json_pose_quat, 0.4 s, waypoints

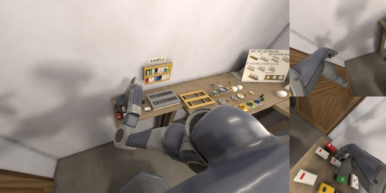R 548 -167 29, 11 -3 -99, 27 96 0, 29, tips 15 25 124, 24 68 125, 6 68 125, -10 41 66, -22 39 60. L 389 323 314, 0 0 -100, -100 0 0, 96, tips 15 12 123, 21 -106 124, 4 -106 125, -13 -107 122, -28 -104 102. Base. Head -35 45. Camera 100 -45 587, 58 -41 -70, -57 -82 0
{"right": {"position": [0.548, -0.167, 0.029], "rotation": [0.059, 0.137, 0.989, -0.008], "gripper": 0.029, "thumb": [0.015, 0.025, 0.124], "index": [0.024, 0.068, 0.125], "middle": [0.006, 0.068, 0.125], "ring": [-0.010, 0.041, 0.066], "little": [-0.022, 0.039, 0.060]}, "left": {"position": [0.389, 0.323, 0.314], "rotation": [0.002, 0.707, -0.707, 0.000], "gripper": 0.096, "thumb": [0.015, 0.012, 0.123], "index": [0.021, -0.106, 0.124], "middle": [0.004, -0.106, 0.125], "ring": [-0.013, -0.107, 0.122], "little": [-0.028, -0.104, 0.102]}, "base": [0.000, 0.000, 0.000], "head": [-0.604, 0.778]}

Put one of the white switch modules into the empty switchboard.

{"right": {"gripper": 0.019, "thumb": [0.015, 0.030, 0.124], "index": [0.024, 0.064, 0.125], "middle": [0.006, 0.063, 0.125], "little": [-0.021, 0.039, 0.059]}, "left": {"rotation": [0.001, 0.707, -0.707, -0.001]}}
